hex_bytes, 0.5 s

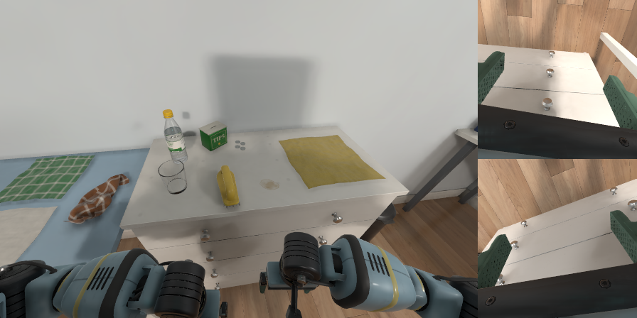R 125 590 152, 0 100 0, -100 0 0, 110. L -96 574 91, 0 100 0, -100 0 0, 110. Base. Head 0 40. Camera 1336, 0 64 77, 100 0 0

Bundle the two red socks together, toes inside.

80080080080080080000080080080080080080000026279C9B6800800
